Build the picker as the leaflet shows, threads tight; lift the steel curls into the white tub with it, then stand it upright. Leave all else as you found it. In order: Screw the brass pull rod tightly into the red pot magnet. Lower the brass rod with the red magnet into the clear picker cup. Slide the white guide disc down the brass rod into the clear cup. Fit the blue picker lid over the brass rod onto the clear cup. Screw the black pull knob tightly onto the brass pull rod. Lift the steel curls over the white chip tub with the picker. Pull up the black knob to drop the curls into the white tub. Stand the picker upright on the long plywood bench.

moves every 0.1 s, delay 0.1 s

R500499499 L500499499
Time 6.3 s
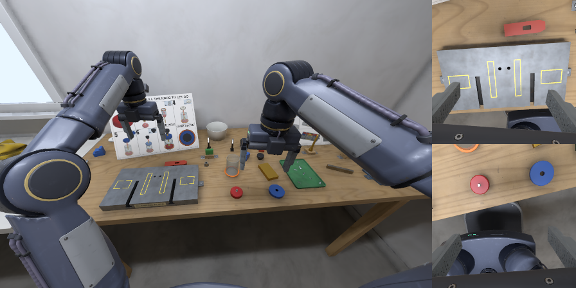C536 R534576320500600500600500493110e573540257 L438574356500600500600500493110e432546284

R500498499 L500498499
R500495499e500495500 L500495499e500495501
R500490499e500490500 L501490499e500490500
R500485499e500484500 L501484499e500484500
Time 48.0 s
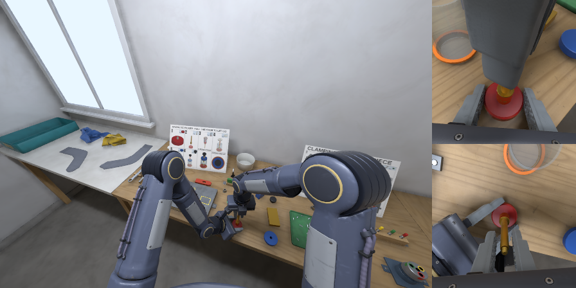C536 R525665333500600500597500523019e554549288 L528686334569565533543500410048e463574320

R500500499500439500500
R500499499500440500500
R500499499500440500500
R500499499500439500500
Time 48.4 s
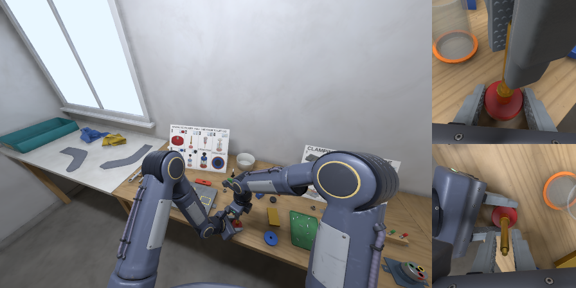C536 R525665333500600500546500589019e562551290 L528686334569564533543500410048e463574320

R500500499500439500500
R500500499500440500500
R500500499500443500481
R500499499500463500500
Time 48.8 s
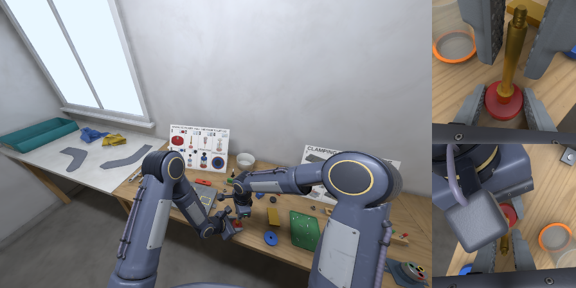C536 R525665333500600500463500593019e569555293 L528686334569564533543500410048e463574320

R500499499500485500500
hold
hold
hold
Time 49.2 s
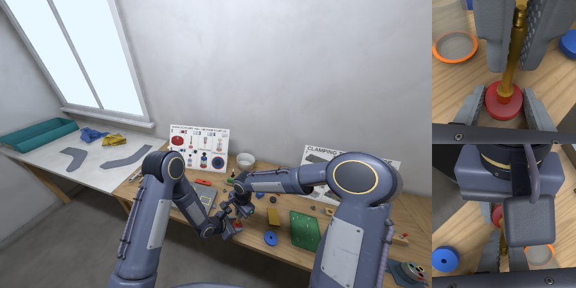C536 R526665333500600499443500582009e570555293 L528686334569564533543500410048e463574320

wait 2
R499500499500524500500
R499500499500547499500
R499500499500560499500
R500500499500559500500
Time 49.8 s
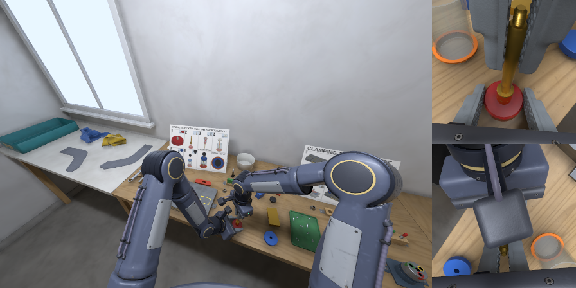C536 R525665333500600500482500598009e565553292 L528686334569564533543500410048e463574320

R500500499500559500500
R500500499500559500500
R500500499500559499500
R500500498500559499500
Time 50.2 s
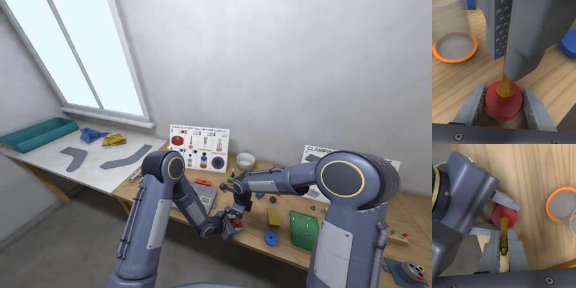C536 R526665333500600500562500579009e558550289 L528686334569564533543500410048e463574320

R499500498500560500500
R500500498500561500500
R499500499500560500500
R499500498500560500500
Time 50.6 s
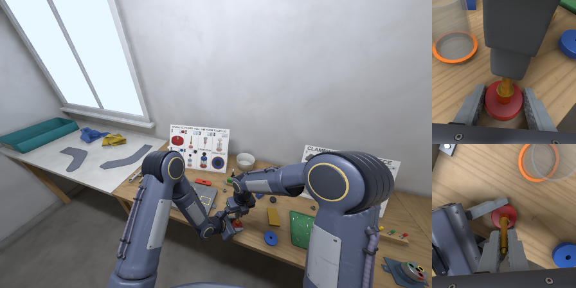C536 R526665333500600500600500505009e551548287 L528686334569564533543500410048e463574320

R499500498500559500500e475498494
R499500498500559500500
R499500499500559500500
R499500499500560500500
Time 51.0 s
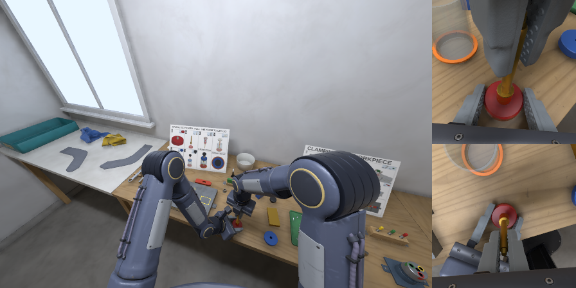C536 R526665333501600500570500428009e541548284 L528686334569564533543500410048e463574320

R499500499500560500500
R499500498500559500500
R500500498500559500500
R500500499500558500500
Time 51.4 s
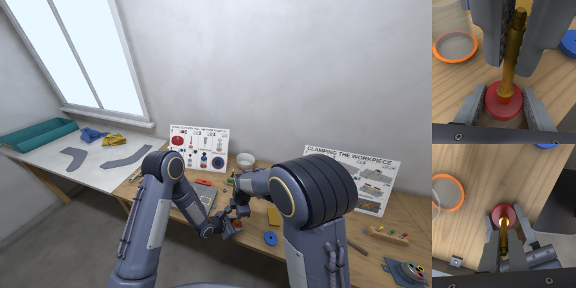C536 R526665333500600500492500400009e531548281 L528686334569564533543500410048e463574320

R500500499500557500500
R499500499500554499500
R499500498500549499500
R500500499500542500500
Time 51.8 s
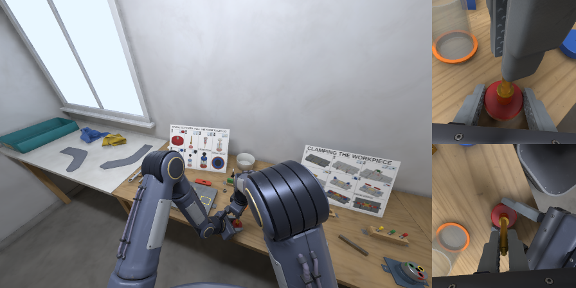C536 R526665333500600500423500436010e520551278 L528686334569564533543500410048e463574320

R500500498500534500500
R500500498500527500500
R500500498500520500500
R500500499500515500500e489506500
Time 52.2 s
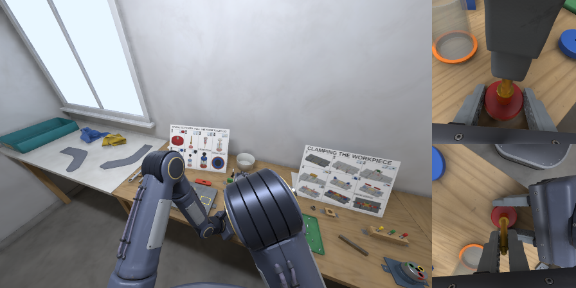C536 R526665333501600500403501476010e515553277 L528686334569564533543500410048e463574320

hold
R500500499500502500500
hold
R500500499
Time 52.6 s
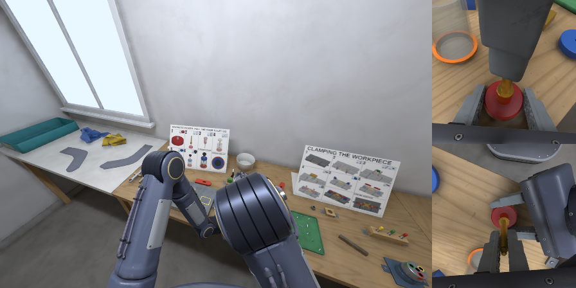C536 R526665333501600500401501486009e513554277 L528686334569564533543500410048e463574320

L500499500500500500526
hold
R500498499500500501500 L499498499
R501488498 L492492495
R505476498500498501500 L483483492
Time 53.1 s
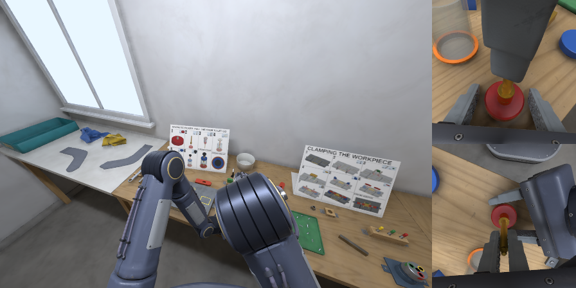C536 R526665333500600500401500486009e514553276 L527686334569564533543500410074e462573319

R517467497500493500500 L472473494500497500500
R531465496500487500500 L465468500500495500500
R543472495500483500500 L463468513500491500500
R550479495500480500500 L463469525500488500500
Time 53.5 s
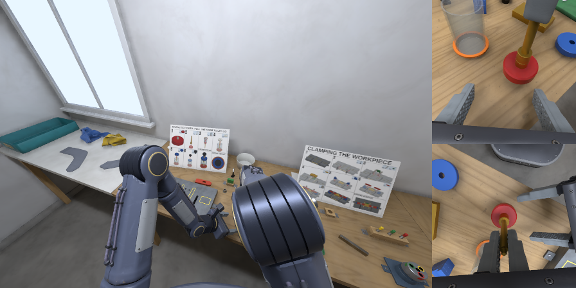C536 R534653332499600499404499473009e524546271 L515675334567564536547500412074e448562311

R554484494500478500500 L463469533500485500500
R555484493500477500500 L463469536501484500500
R553485493500478500500 L464471535501485500500
R554484494501478500500 L463470536500485500500
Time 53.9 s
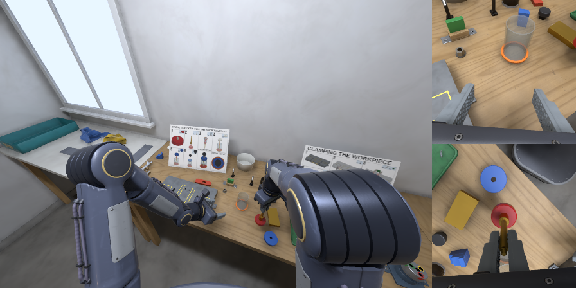C536 R556646330499600499417499445009e542541269 L500662347558564550565500424074e435553299

R553485494501478500500 L463470535500485500500
R551485493500478500500 L463470536500484500500
R546487494500481500500 L462470536500484500500
R539489495500484500500 L462470536500484500500
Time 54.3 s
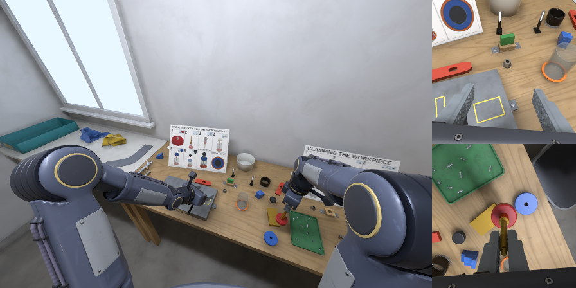C536 R578640328499600499438499422009e556540266 L484650362546564561580500440074e428549289

R530491496501487499500 L462470535500485500500
R521492497500491499500 L462470534500485500500
R511495498500495500500 L461470534501484500500
L462470534501484500500
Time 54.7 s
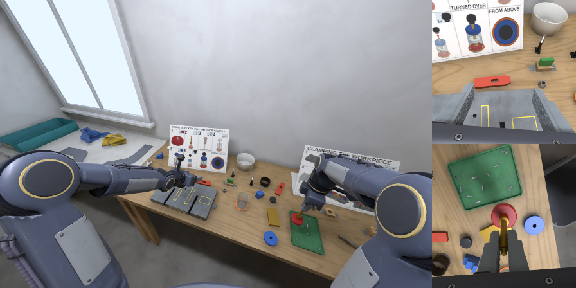C536 R589637326500600499451499413009e561540265 L469638377532565569591499458074e426547283

L463470535500485500500
L461469535500485500500
L461471534500484500500
L462470533501484501500
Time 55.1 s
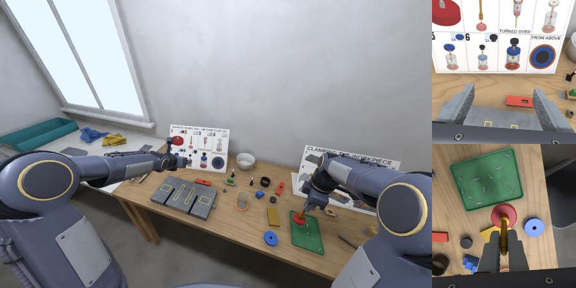C536 R589637326499600500452499412009e562540264 L453626392516564575598499479074e429546283

L463470533500485501500
L463470532500485500500
L466474529500486500500
L471477525501488500500
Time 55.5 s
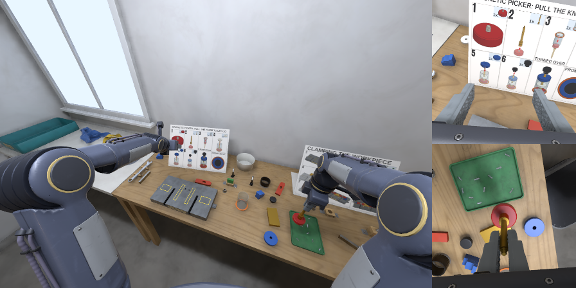C536 R589637326499600500452499412009e561540264 L438614406500565576600499501074e433548289

L477482519501491500500
L482486514501493500500
L490491507
L497496502500498501500
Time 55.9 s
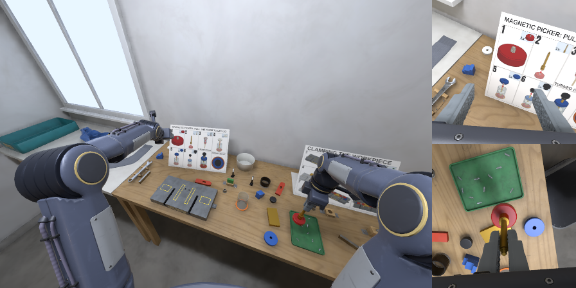C536 R589637326499600500452499412009e562540264 L429608413491564576599499513074e434550293

hold
hold
hold
hold
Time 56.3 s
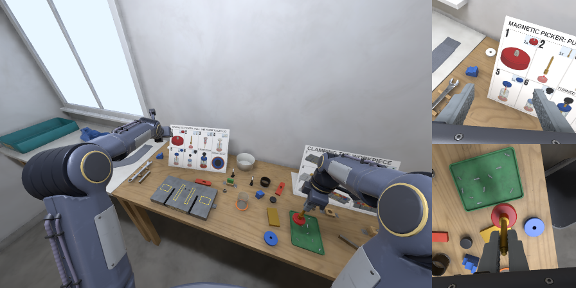C536 R589637326499600499452499412009e562540264 L429607414489564576599500514074e435550293

hold
L500500498
hold
L500499498
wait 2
B501502499
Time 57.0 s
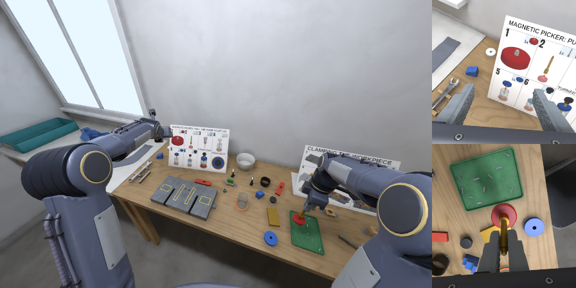C536 R589637326499600499452499412009e561540264 L429607413489564576599500514074e435550293

B503508496
B506516491
B510525486
B513534481
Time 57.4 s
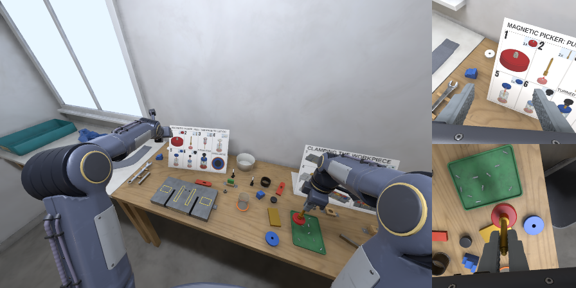C536 R589637327499600500452499412009e561540265 L429607414489564576599500514074e434550293

B517542477
B520548473
B522554470
B524559468
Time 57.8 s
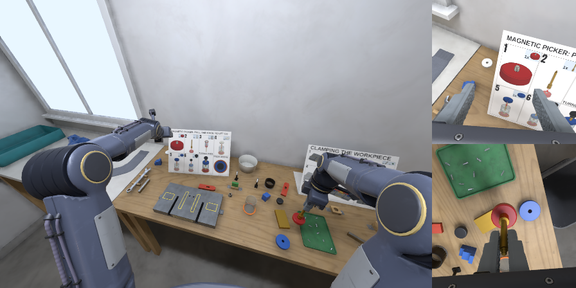C536 R589637326499600499452499412009e561540264 L429608414489564576599500514074e435550293

B526564465
B527565464
B528567462
B529569461
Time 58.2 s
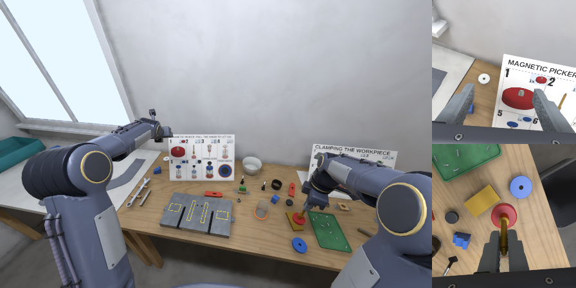C536 R589637326499600500452499412009e561540265 L429607414489564576599500514074e435550293

B528568462
B527565464
B525561466
B523556469
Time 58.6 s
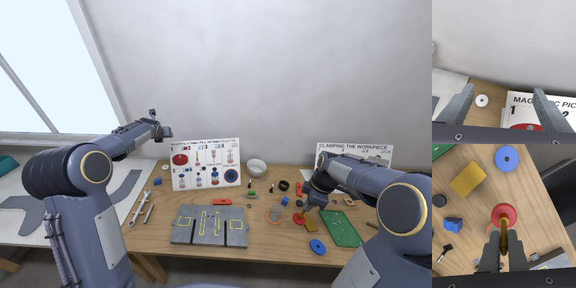C536 R590637326499600499452499412009e562540264 L429608413489564576599500514074e436550293

B521551472
B518545475
B515539478
B511529484
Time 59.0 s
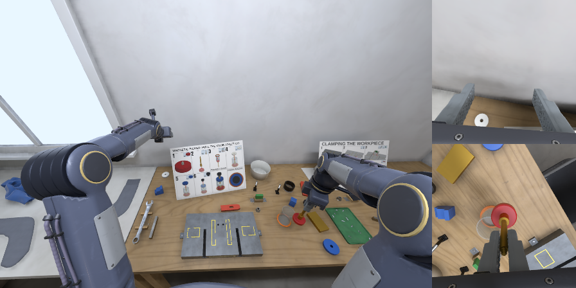C536 R590637326500600499452499412009e562540264 L429608413489565576599500514074e436550292

B509521489
B505512493
hold
hold
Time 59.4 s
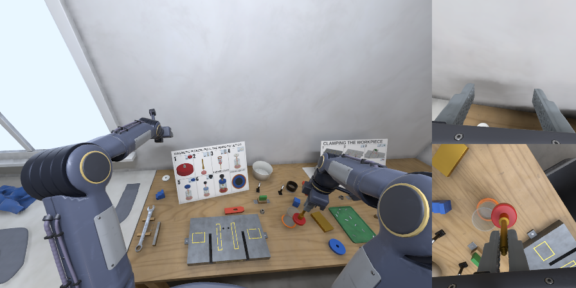C536 R590637326499600499452499412009e562540264 L429608413489565576599500514074e436549292

hold
hold
hold
hold
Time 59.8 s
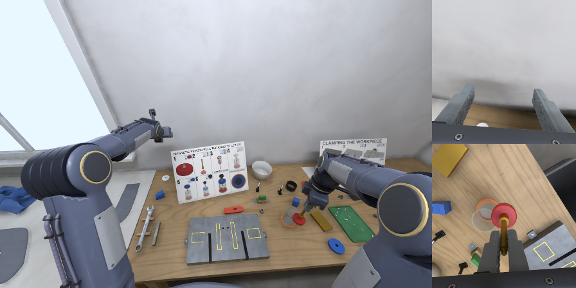C536 R589637326499600499452499412009e562540264 L429607413489564576599500514074e435550293

hold
R501497508500493500500 L496500497493503499500
R502495518501487500500 L490503496485507499500
R503497525501483499500 L483510496478512499500
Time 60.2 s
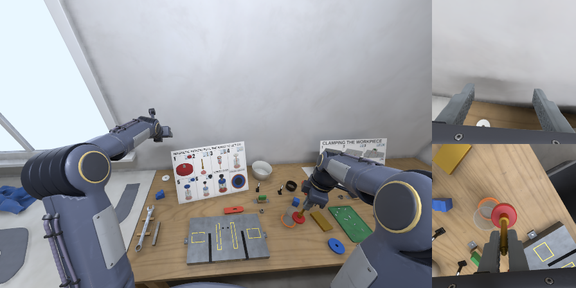C536 R590637330499600500460499408009e561541268 L427608413493572569600501510074e431552295

R504501525500482499500 L482520495474514499500
R503507518500486499500 L481534493473514499500
R502511509500493500500 L483547492475513501500
R500507502 L487555493481510502500
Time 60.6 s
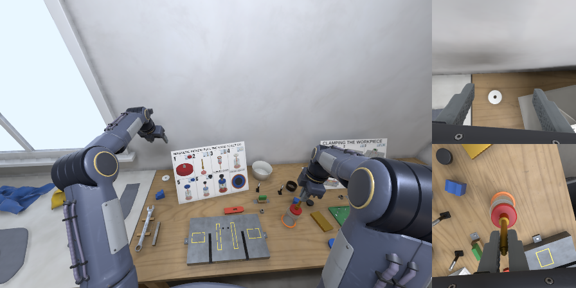C536 R591639338500600500478500402009e561543275 L420621411504592539599500490074e426566309

R500501500500499500500 L491556495487507501500
L494558496492504501500
L496557497496502501497
L499557498498501501497
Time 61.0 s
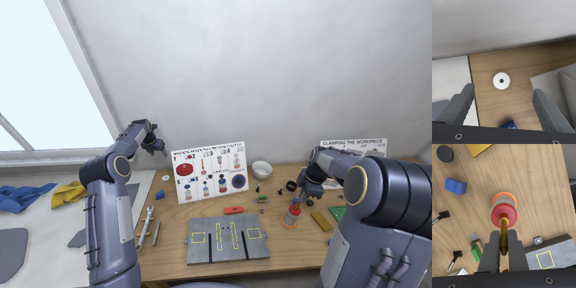C536 R591640338500600499479500402009e561544276 L417645410505596526598500483074e425576317

L500555498499500500497
L500548498500500500500
L500541499
L500531499
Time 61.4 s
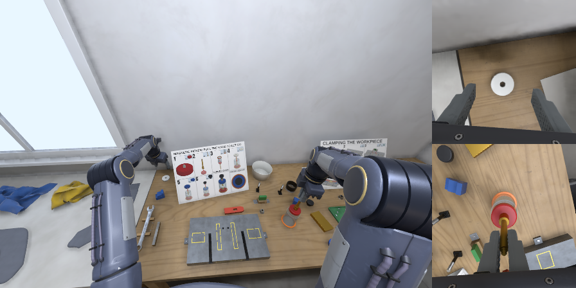C536 R591640338500600499479500402009e561544276 L417666409505597525598500482071e423583321

L500521499
L500511498
hold
hold
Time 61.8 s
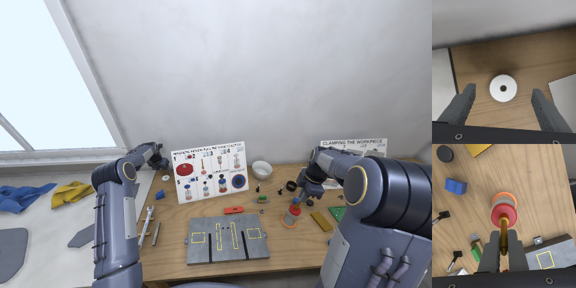C536 R591640338500600499479500402009e561544276 L417672409505597525598500482071e423586322

hold
hold
L501499499
L501498499
hold
L501498499
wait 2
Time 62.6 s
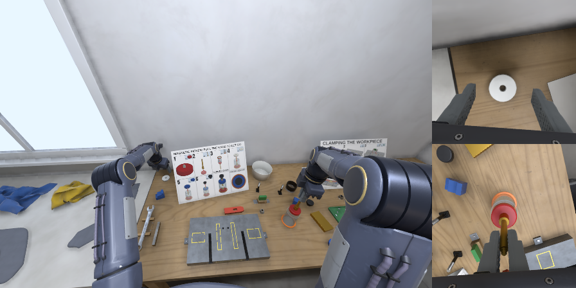C536 R591640338500600499479500402009e561544276 L417672409505597525598500482071e423586322

R500500498501500500500 L500510498
R499502498 L499522497
R499504499 L499529497
R499505499 L499527498
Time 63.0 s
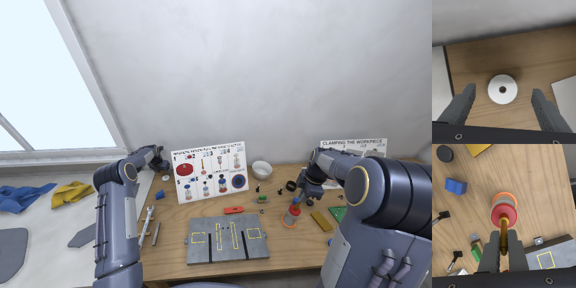C536 R591641338500600500479500402009e561544276 L417679409505597525598500482071e422589323

R500507499 L500523499
R500509499 L500516499
R500516499 L500508499
R500522499 L500502499
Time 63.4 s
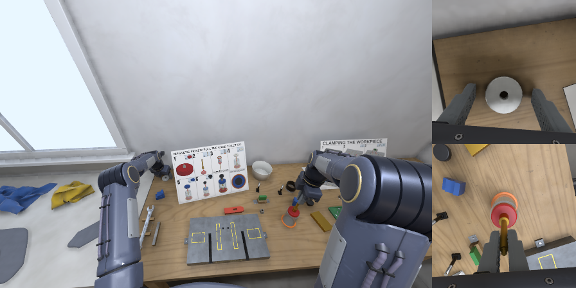C536 R591646338500600500479500402009e561545279 L417687409505597525598500482071e422593325

R500527498 L500499499
R500528499
R500527499
R500524499
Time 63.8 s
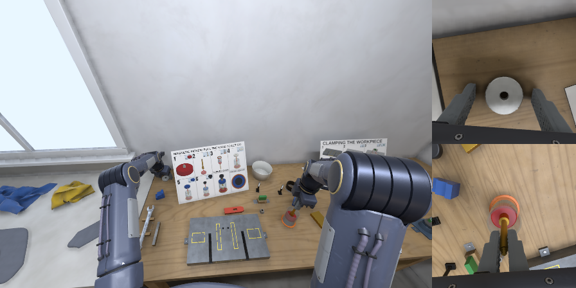C536 R591658338500600500479500402009e561548285 L416687409505597525598500482071e422593325

R500517499
R500512498
R500508498
R500505499
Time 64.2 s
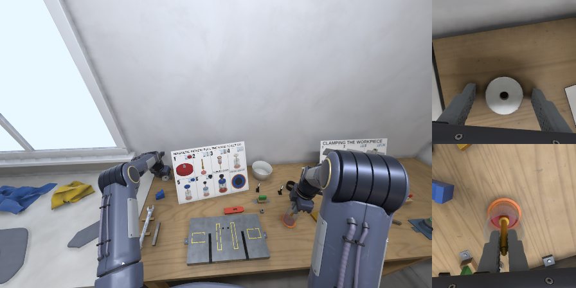C536 R591664338500600500479500402009e561551289 L416687409505597525598500482071e422593325

hold
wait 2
L500499499500500501460
L500499499500500501460
L501499499500500500460
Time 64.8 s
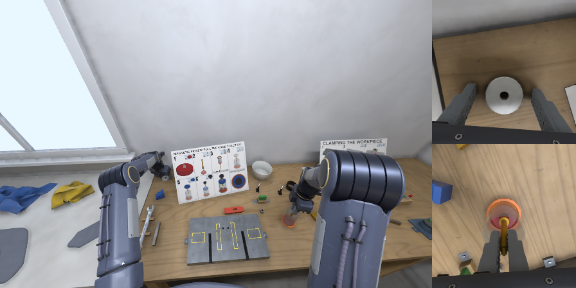C536 R591665338500600500479500402009e562551290 L416687409504597525598500482071e422593325

hold
hold
L500499499501500500460
L500499499501500500490
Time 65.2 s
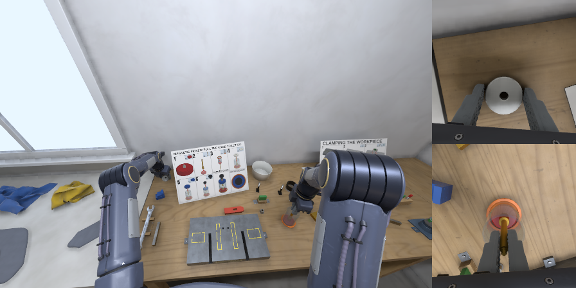C536 R591665338500600500479500402009e562551290 L417687409504597525598500482048e422593325

L500499498500500500490
L500499499500500500490
L500499499
hold
hold
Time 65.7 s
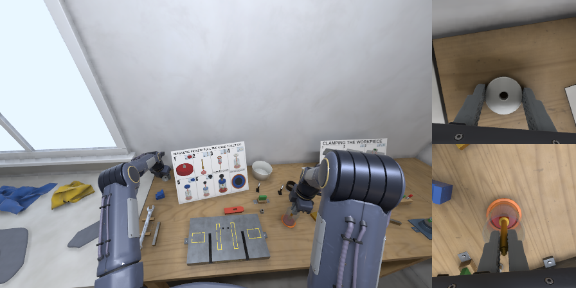C536 R591665338500600500479500402009e562551290 L417687409504597526598500482047e422593325

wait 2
R500501499501500500525
R500499499 L500497499
R500488499 L501488498
R499476499 L501477496
R490466497500497500500 L502467486
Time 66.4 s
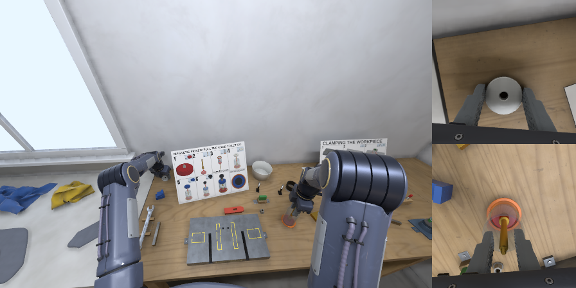C536 R591662338500600501479501402034e561549286 L417684408504596526598500482047e422590323

R478465495500493500500 L503464475500499500500
R462473493500489500500 L505466463
R451484491500486500500 L506471455499499500500
R446492491500484500500 L507478452499499500500
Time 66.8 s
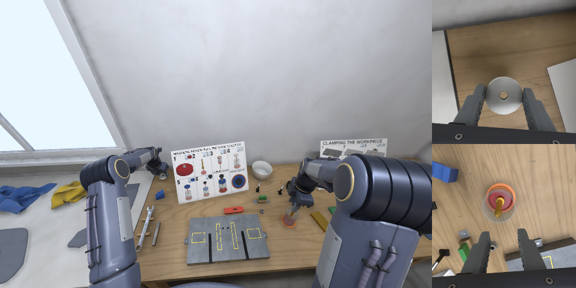C536 R579650336500600501490501401034e557543276 L418671398504596526599500484047e421572313

R445493491500483500500 L506482450499498500500
R446493491500484500500 L506487449
R448493491500484500500 L507491448500499500500
R453494491500486500500 L507496446500499500500
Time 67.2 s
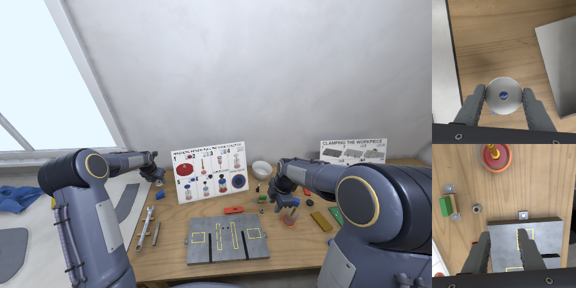C536 R557647333500600501513501401034e552541269 L421664377503597526599500486047e422558298

R460495493500488500500 L507499446499498500500
R470496494500491500500 L508502449
R478497496499493501500 L507504451499499500500
R488498497 L506505456500499500500
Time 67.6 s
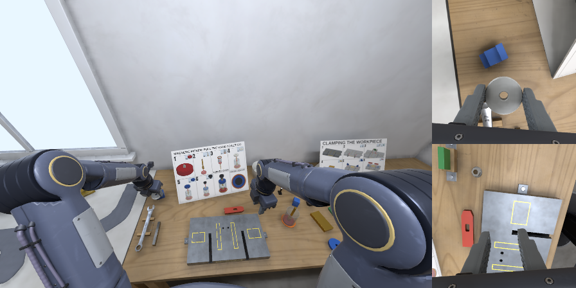C536 R542645331501600501529501404034e549540267 L423664356503597526599500488047e422550286

R496499499500499500500 L505505463
R500500499 L504504471500499500500
L503503480
L502502488
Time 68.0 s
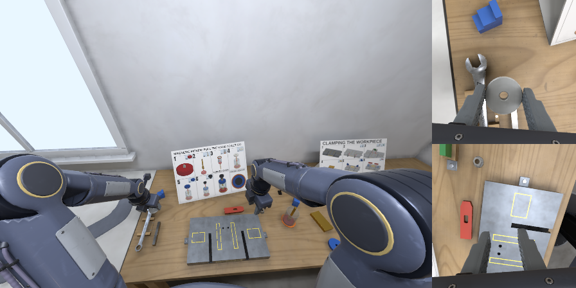C536 R540645331501600500531500405034e548540268 L425666342502597526599500489047e422547280

hold
hold
hold
hold
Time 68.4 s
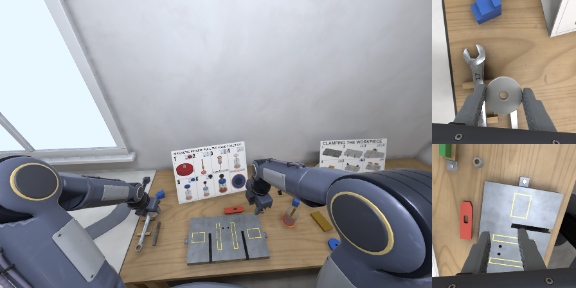C536 R540645331501600500531500405034e548540268 L425667341502597526599500489047e422547279

hold
R501499499
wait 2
B500497498
R501500498 B502489494
B504477488
B506464482
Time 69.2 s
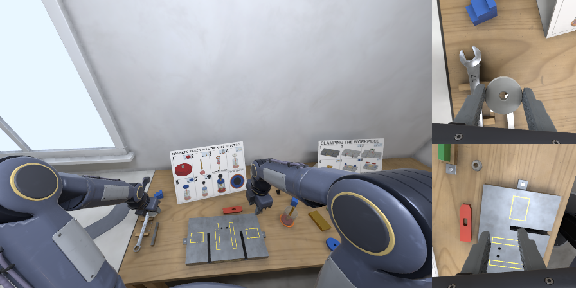C536 R541645330501600500531500405034e550540268 L426667341503597526599500489047e424547279

R504500500500500501500 B508454476
B509445471
L500499499 B510438466
B510435465
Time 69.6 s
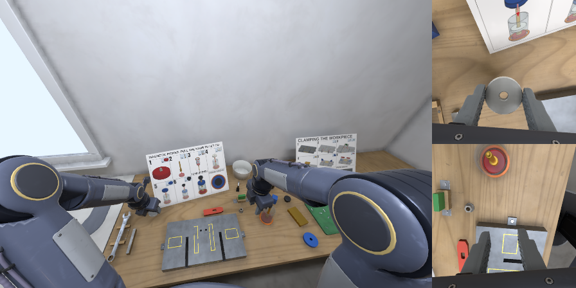C536 R540645330500600500531500405034e549540267 L426667340503597526599500489047e423547279

B510434464
B510433464
B510438467
B509443470
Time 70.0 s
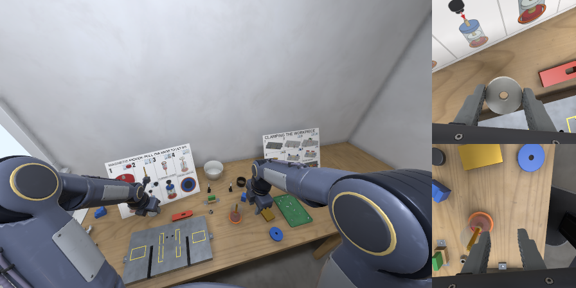C536 R540645330500600500531500405034e548540267 L425667340502597526599501489047e422547279

B508450473
B507459478
B505470484
B503484491
